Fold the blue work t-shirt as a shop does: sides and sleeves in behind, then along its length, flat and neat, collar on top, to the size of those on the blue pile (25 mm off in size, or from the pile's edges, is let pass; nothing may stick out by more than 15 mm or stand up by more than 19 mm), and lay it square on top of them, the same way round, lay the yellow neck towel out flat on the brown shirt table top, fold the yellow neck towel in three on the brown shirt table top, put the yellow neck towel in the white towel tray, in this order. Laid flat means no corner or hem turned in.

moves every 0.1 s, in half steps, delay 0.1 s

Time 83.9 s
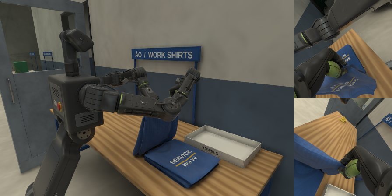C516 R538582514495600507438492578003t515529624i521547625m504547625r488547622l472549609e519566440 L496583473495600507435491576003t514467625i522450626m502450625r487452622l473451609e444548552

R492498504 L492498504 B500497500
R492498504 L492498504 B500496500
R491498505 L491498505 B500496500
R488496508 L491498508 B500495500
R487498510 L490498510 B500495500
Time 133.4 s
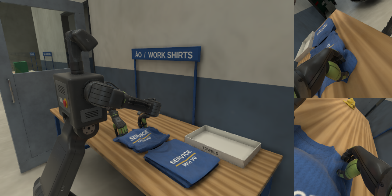C516 R487650574500600500441500581038t515520625i521574625m504574625r487574621l472576609e503579486 L444650541502600499438502578035t515478625i521429626m504428625r487427621l472425609e368580598

R501482496 L498484499
R501474496 L497476498
R492478497e507484501 L498480499m500501500
R486488499 L498490503i500502499m500502499
R476494501t500499500 L494494513i500504499
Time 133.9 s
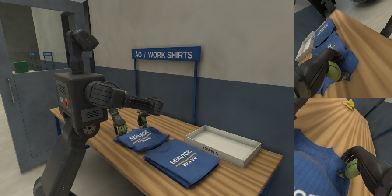C516 R486646574500600500441500581038t515521625i521574625m504574625r487574621l472576609e505577484 L444646542500600500437500578039t515478625i521424626m504425626r487427621l472425609e367578599

R465498503 L494496521m500502499
R465496503 L495498522m500501500
R473498502 L496500515
R486506499 L497508508
R495516496 L499516502
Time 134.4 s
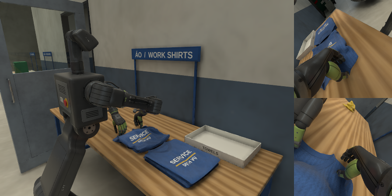C516 R479646575500600500441500580038t515520625i521574625m504574625r487574621l472576609e504576486 L442646547500600500437500578036t515479625i521428625m504428625r487427621l472425609e365575599

R500520497 L500520497
R500518497 L500518497
R500510497 L500512497
hold
hold
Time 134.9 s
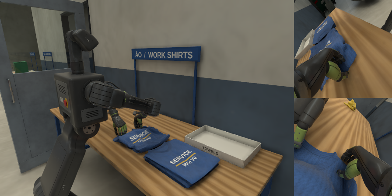C516 R479651575500600500441500581038t515520625i521574625m504574625r487574621l472576609e502579486 L442650547500600500437500578036t515479625i521428625m504428625r487427621l472425609e365577599

R500500497
hold
Rt500501500 Lm500499500
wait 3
Lm500499501
R501500498
R501502498 L498506499
R500504497
R500504497 L498506499
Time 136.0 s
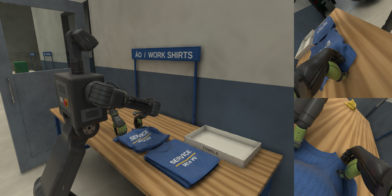C516 R479651575500600500441500581038t515520625i521574625m504574625r487574621l472576609e502579486 L442651547501600500437501578036t515479625i521428625m504428625r487427621l472425609e365577598

Rt500501499 Li500499501
Lm500498501
hold
Li500498500
hold
Rt500502501
Li500498500m500497501
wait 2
Rt500503500i500499500m500499500r500499500l500498500 Lt500498500m500499501r500501500l500502500
R500504497t500506500i500495500m500495500r500495500l500494500 Lt500494500i500503501m500504501r500505500l500505500
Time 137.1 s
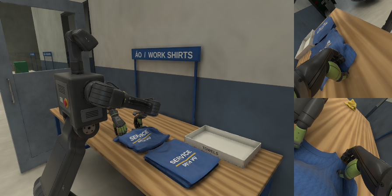C516 R479651575500600500441500581039t515520625i521574625m504574625r487574621l472576609e502579487 L442651547501600500437501578036t515479625i521428625m504428625r487427621l472425609e365577598

L498504499m500504500l500505500
Rt500506500i500495500m500495500r500495500l500494500 Lt500495500i500504500m500505500r500505500l500505500
Rt500506500i500495500m500495500r500495500l500495500 Lt500495500i500506500m500505500r500504500l500505500
Rt500507499i500495500m500495500r500495500l500495500 Lt500495500i500506500m500505500r500504500l500505500
Rt500507499i500495500m500495500r500495500l500495500 Lt500495500i500506500m500505500r500504500l500505500
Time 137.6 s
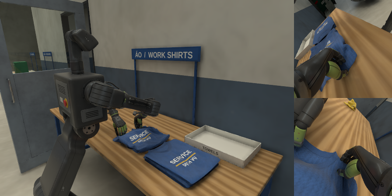C516 R479651575500600500441500581028t515524625i521566625m504566625r487566622l472567609e502579487 L443650547501600500437501578023t515471625i521433626m504434625r487434621l472433609e365577598

Rt500507499i500495500m500495500r500495500l500495500 Lt500495500i500507500m500505500r500504500l500505500
Ri500495500m500495500r500495500l500495500 Lt500495500i500507500m500505500r500504500l500505500
Rt500505500i500495500m500495500r500495500l500495500 Lt500495500i500507500m500505500r500505500l500505500
Rt500505500i500495500m500494500r500495500l500495500 Lt500495500i500507499m500505500r500505500l501505500
Rt500506500i500495500m500494500r500495500l501495500 Lt500495500i500508499m500505500r500505500l501505500
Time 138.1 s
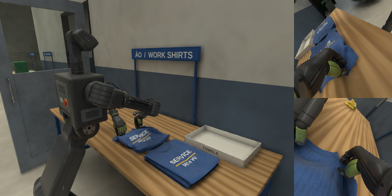C516 R479651575500600500441500581015t515529625i521559626m504559626r487559622l472559609e502579487 L443650547501600500437501578008t515464625i521441626m504441625r487441621l472440609e365577598

Rt501507500i500494500m500494500r500495500l501495500 Lt500494499i500507499m500505500r500505500l500505500
Rt501508500i500494500m500494500r500495500l500495500 Lt500493500i500506500m500505500r500505500l500505500
Rt501503499i500494499m500494499r500495500l500495500 Lt500494500i500506499m500505500r500505500l500505500
Ri500493498m500494499r500494500l500495500 Lt500495500i500506499m500505500r500505500l500505500
Rt501513496m500497498 Lt500495499m500505500r500505500
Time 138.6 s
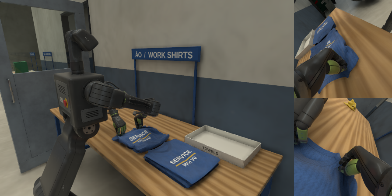C516 R479651575500600500441500581003t515533625i521551625m504551626r487551622l472552609e502579487 L443650547501600500437500578000t515458626i521449626m504448626r487448622l472448609e365577598

Rt503527491i499489496m501495497 Lt500494498m500501499r500504500
Rt505537483i498485492m501492495 Lt502480493i498509496m500503498
Rt505534482i498483491m501491495 Lt505466485i497517492m501507496
Rt506530483i497481490 Lt507459478i497522489m501510495
hold
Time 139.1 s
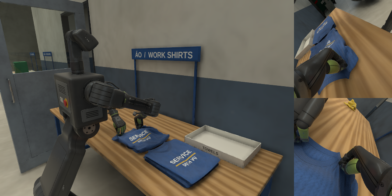C516 R479652575500600500441500581000t514546621i521550625m505547624r487547622l472549609e502580487 L443651547501600500437500578000t513452624i522450625m504449625r487453622l472451609e365577598

hold
Rm500492496
hold
hold
Ri497480490
hold
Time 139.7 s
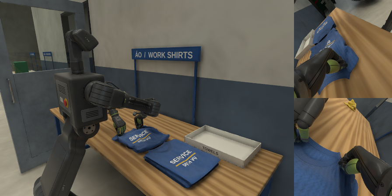C516 R479652575500600500441499581000t513547621i522550625m503547624r487547622l472549609e502580487 L443651547501600500437500578000t513450623i522450626m505449625r487453622l472451609e365577598

Rt506528484
hold
hold
Rt506527484
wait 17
R498502499 L496504499
R497504500 L494504501
R495504503i497480490 L491504505
R491502508 L487504510m500511494
R486502512 L486504514
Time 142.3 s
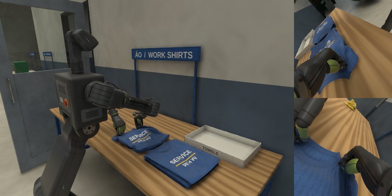C516 R478652576500600501441499581000t513547621i522549625m503547624r487547622l472549609e501580487 L442651548501600500438500578000t513450623i522450626m505448626r487453622l472451609e364577599

R484504513 L485504516t507466480
R483502515 L484504518
R482502516 L482502519
R482502519 L481502521
R482502519 L481504521
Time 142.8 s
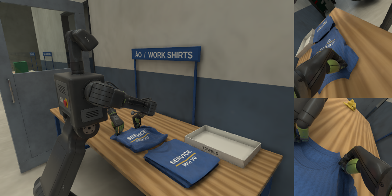C516 R474652581500600500441500581000t513547621i522549625m503547624r487547622l472549609e497580491 L438651553500600500437500578000t512449623i522450625m502449625r487453622l472451609e360574599

R479502519 L481502521
R478502521 L478502521
R478502521 L478502521
R481502521 L481502521
R485502516 L485502516
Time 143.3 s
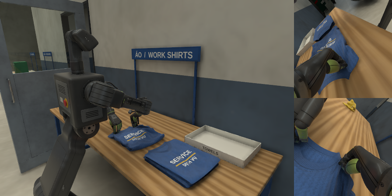C516 R469652587500600500441500581000t513547621i522549625m503547624r487547622l472549609e490580497 L433651558500600500437500578000t512449623i522450625m502449625r487453622l472451609e355571598

R488502508 L490502510
hold
L496502502
hold
hold
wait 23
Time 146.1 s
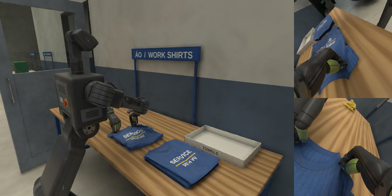C516 R468652589500600501441499580000t513547621i522548625m503547624r487547622l472549609e487580500 L432651560500600500437500578000t512449623i522450625m502449625r487453622l472451609e353570598

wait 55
R500498497t506526485 L497498498t508467481i497521489m502510495
R500492497t505517491i498490495m501498498r500505500l499505501 L497494498t506479489i498511495m502505497r500495501l499495501
R500482497t503496500i499505500m501511501r500513501l499512501e510486503 L497486498t504504499i499496499m501493500r500487501l499488501
R501474498t502481503i500514501m500519502r500517501l499519501 L498478496t503521501i501484500m501486500r499483500l500482500
R501470498t501479504i500514500m500514502r501511500l500514500 L498472493t504520502i501485501r501488499
R501468498t501483503i500512500m500511501r501508499l501507499 L496472492t503521502i500487500m501491500r501492499l501493499
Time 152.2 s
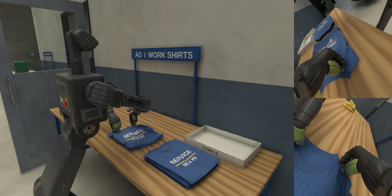C516 R468648590500600500441500581006t515538623i521558626m503560625r487561623l471564610e489578500 L431648560500600500437500578004t514459623i522442625m503439625r487439622l471437610e352569598

R507470498r500505499l501504499 L495474491i499494500r501495500l501496500
R511472499 L495476491
R517476498 L494478485
R521478496 L495480481
R528478494 L493480477
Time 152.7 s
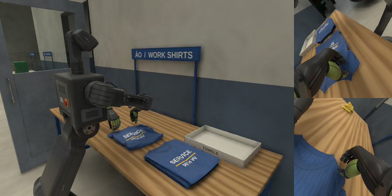C516 R471641590500600500441500581026t515526625i521567626m504567626r487568621l472570609e492575499 L430641558500600500437500578026t515474624i521433625m504433625r488433622l473431610e350566598

R531480494 L493480474
R532484495 L493484474
R531488494 L493488477
R522492495 L493492479
R514494496 L494494485e503492502
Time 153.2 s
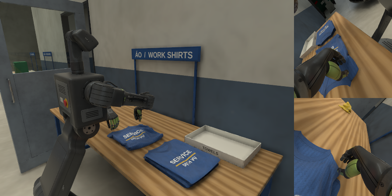C516 R479638589500600500441499581026t515526625i521567626m504567626r487568621l472570609e494573498 L428638552500600500437500578026t515474624i521433625m504433625r488433622l473431610e349565598

R508496496 L497496490e503494502
hold
hold
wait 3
R498496496
hold
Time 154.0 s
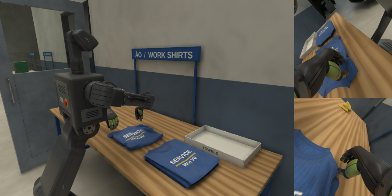C516 R481637589500600500441500581026t515526625i521567626m504567626r487568621l472570609e494573498 L428637551500600500437500578026t515474624i521433625m504433625r488433622l473431610e349564598

hold
hold
R506496489t500496500i500504500m500504500r500504500l500504500 L505494504500496500500t500505500i500495500m500495500r500495500l500494500
R514494483 L511492512500492500500
R527490473 L520488523500484500500
R535486466 L526484531500478500500
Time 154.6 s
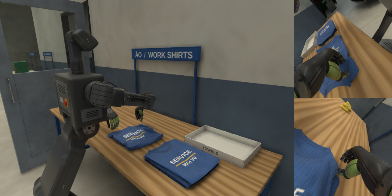C516 R482637588500600500441500581031t515524625i521570626m504570626r487571621l472573609e496572496 L429636553500600500435500576033t515477624i521429625m504429625r488429622l472426610e349564598

R544486461e535488469 L534482537500474500500
R544486458 L539482541500470500500
R544488458 L540484540501470498500
R540490460 L541488538501470498500
R536490465 L540490537500470500500
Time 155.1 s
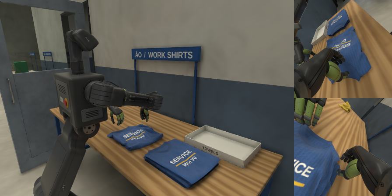C516 R493634578500600501441499581033t515522625i521571626m504571626r487572621l472574609e506570487 L438633563500600500418500558036t515479624i521428625m504428625r488428622l472425610e350563599

R530492468 L541492535500470500500
R528496471 L544496535501470498500
R526498474 L546498532501468498500
R526498474 L548500530500468500500
R523498475 L549502529500470500500
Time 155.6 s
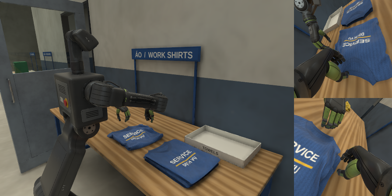C516 R502633570500600501441499581033t515522625i521571626m504571626r487572621l472574609e511571479 L450632574500600500405500532036t515479624i521428625m504428625r488428622l472425610e356566600

R521498476 L550502530501470498500
R517498478 L550504527501470498500
R516498480e507494491 L550508524502470501500e545518505
R515498481 L547508522502470501500
R514496486 L543510519501470498500
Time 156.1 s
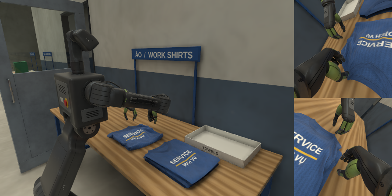C516 R507633565500600500441500581033t515522625i521571626m504571626r487572621l472574609e514570474 L464634582500600500400500504036t515479624i521428625m504428625r488428622l472425610e366571601

R510496487 L540516517501470498500
R506498489 L536528513500476500500
R505500491 L533540510500482500500
L523552506501488498500
R502500494 L513554503501494498500
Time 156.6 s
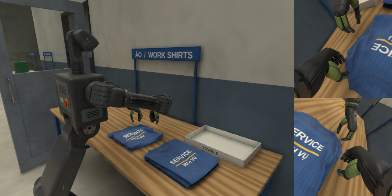C516 R510633562500600500441499581033t515522625i521571626m504571626r487572621l472574609e515570472 L475641587500600499402499480036t515479624i521428625m504428625r488428622l472425610e377579599

R501500493 L503542500
L500526497
L498512496
hold
R500498497 L498500499502498501500
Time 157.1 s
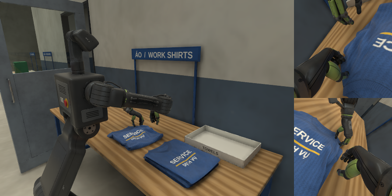C516 R511633561500600500441500581033t515522625i521571626m504571626r487572621l472574609e515570471 L477651587500600500403500477036t515479624i521428625m504428625r488428622l472425610e379584597

hold
L500498497
hold
hold
L498504499501500496500
L498506499502500491500
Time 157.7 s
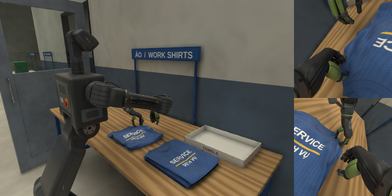C516 R511634561500600500441500581033t515522625i521571626m504571626r487572621l472574609e515570471 L477651587500600500403500476036t515479624i521428625m504428625r488428622l472425610e379584597

hold
L498504499501500498500
hold
hold
Lt500495500i500504500m500505500r500505500l500504500
hold
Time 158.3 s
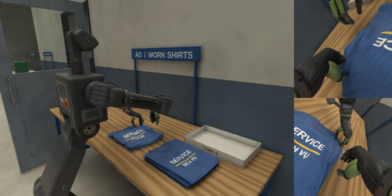C516 R511633561500600500441500581033t515522625i521571626m504571626r487572621l472574609e515570471 L477651587504600501403505476036t515479624i521428625m504428625r488428622l472425610e377585596

Li500504500m500505500r500505500
Lt500496500i500505500m500505500r500505500l500505500
Lt500496500m500505500r500505500
Lt500496500i500505500m500505500r500505500l500505500
Lt500496500i500505500m500505500r500505500l500506500
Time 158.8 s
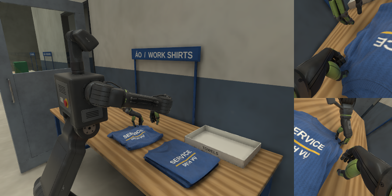C516 R511634561500600500441500581033t515522625i521571626m504571626r487572621l472574609e515570471 L477651587504600501403505476024t515474624i521433625m504436625r488436622l472432610e378585596

Lt500496500i500506500m500505500r500505500l500506500
Lt500496500i500506500m500505500r500505500l500506499
Lt500495500i500507500m500505500r500505500l500506499
Lt500495500i500507499m500505500r500505500l500506500
Lt500495500i500508499m500505500r500505500
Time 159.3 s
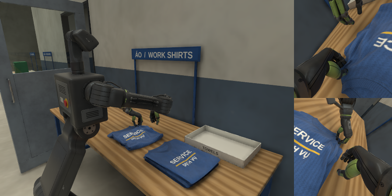C516 R511633561500600500441500581033t515522625i521571626m504571626r487572621l472574609e515570471 L477651587505600501403505476012t515469624i521439626m504443625r488443622l472441609e378585596

Lt499495500i500507499m500505500r500506500l501505500
Lt499494500i500506500m500505500r500506500l501506500
Lt499494500i500506500m500506500r500505500l500506500
Lt500492499i500507498
Lt500489497i499507498m500505498
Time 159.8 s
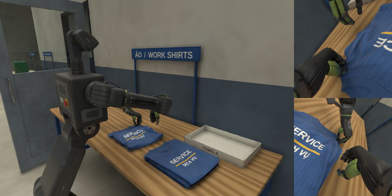C516 R511633561500600500441500581033t515522625i521571626m504571626r487572621l472574609e515570471 L477651587505600501403505476002t515465626i521446627m504449627r488452622l472449610e378585596

Lt502473490i498514495m501509495
Lt504460481i497520491m501513493
Lt505457477i498523489m501514492
hold
Li497523489
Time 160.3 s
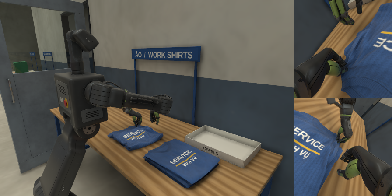C516 R511633561500600500441500581033t515522625i521571626m504571626r487572621l472574609e515570471 L477651587505600501403505476000t515463626i521449626m506449627r488453622l472451609e378585596

hold
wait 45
L494498498
L492490497
L492476497
L490464497
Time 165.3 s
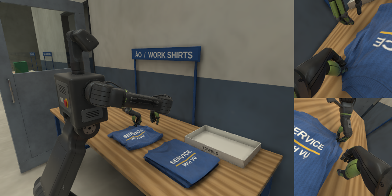C516 R511634562500600500441500581033t515522625i521571626m504571626r487572621l472574609e515570471 L476650587504600501403504476000t515463626i521449626m505449627r488453622l472451609e377585596

L485456496
L482452494500498500500
L481452492499494502500
L479454491499490502500e490476510
L479454491500490503500e490476510
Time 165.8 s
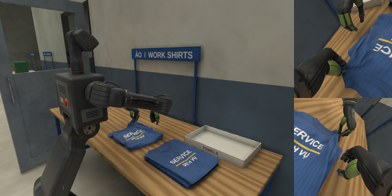C516 R511633561500600500441500581033t515522625i521571626m504571626r487572621l472574609e515570471 L472638586504600501404504473000t515463626i521449626m505449627r488453622l472451609e372580598

L476456489499490504500
L474456487498490503500
L473458486499490502500
L473462486500490503500
L476468489500492503500
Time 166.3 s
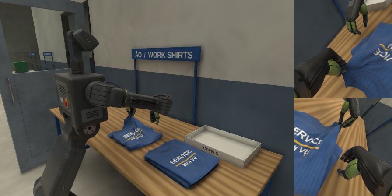C516 R511633561500600500441500581033t515522625i521571626m504571626r487572621l472574609e515570471 L465627584501600500407501464000t515463626i521449626m505449627r488453622l472451609e368574600

L482476491499494502500
L488484493499496502500
L494490495
hold
hold
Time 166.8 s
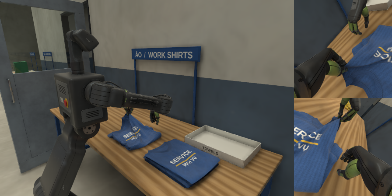C516 R511634561500600500441500581033t515522625i521571626m504571626r487572621l472574609e515570471 L461623582500600500408500460000t515463626i521449626m505449627r488453622l472451609e366572601

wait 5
R495498503
R487498510
R479500519
R476502524500502500500
R471506530
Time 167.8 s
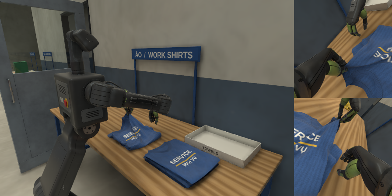C516 R508634564500600500441500581033t515522625i521571626m504571626r487572621l472574609e514571474 L461623582500600500408500460000t515463626i521449626m505449627r488453622l472451609e366572601

R470510532500502500500
R470512532500504500500
R472514529
R472518526501502498500
R473522524501502498500
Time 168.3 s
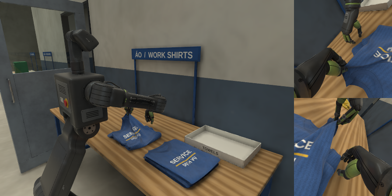C516 R501637573499600500443500582033t515522625i521571626m504571626r487572621l472574609e508573482 L461623583500600500408500460000t515463626i521449626m505449627r488453622l472451609e366572601

R475530521500504500500e471512530
R481538518e468514531
R490538510
R496534499
R498524496
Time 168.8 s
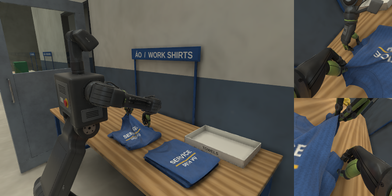C516 R495646579500600500444500583033t515522625i521571626m504571626r487572621l472574609e501577490 L461623583500600500408500460000t515463626i521449626m505449627r488453622l472451609e366572601

R500516497
hold
hold
hold
Ri500501500
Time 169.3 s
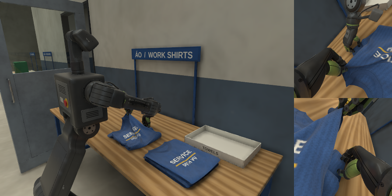C516 R495651579500600500444500583033t515522625i521571626m504571626r487572621l472574609e499579491 L461623582500600500408500460000t515463626i521449626m505449627r488453622l472451609e366572601

hold
hold
R500502497
R500506497
R498506496t499500500
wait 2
